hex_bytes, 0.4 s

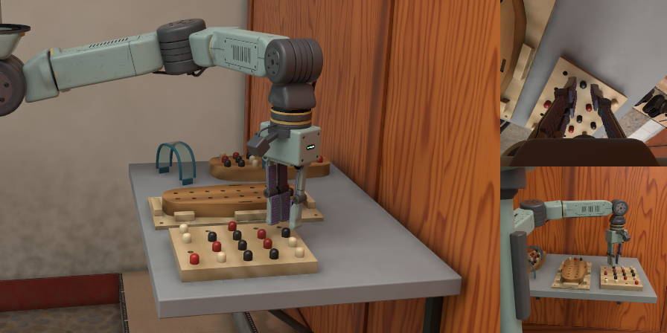R 71 407 1095, 0 100 0, 70 0 -71, 24. Camera 465, 1 29 96, 100 -3 0

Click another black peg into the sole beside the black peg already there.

8077FB89D800800800CCB
